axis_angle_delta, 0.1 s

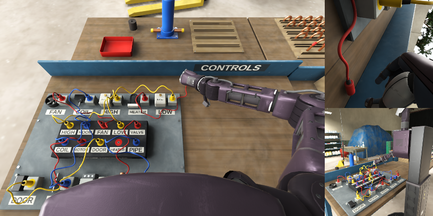R 570 -123 59, 78 -17 -60, 21 98 0, 16, tips 12 19 104, 13 59 105, 6 37 62, -8 34 55, -18 33 50. Base. Head 0 62. Camera 115 -2 611, 47 0 -88, 0 -100 0

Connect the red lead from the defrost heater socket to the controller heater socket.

position: 0.4 -0.1 -2.1; thumb: 0.0 -0.1 0.0; index: 0.0 0.0 0.0; middle: 0.0 -0.1 0.0; ring: 0.0 0.0 0.0; little: 0.0 0.0 0.0
base: 0.0 0.0 0.0
head: 0.1 -0.1
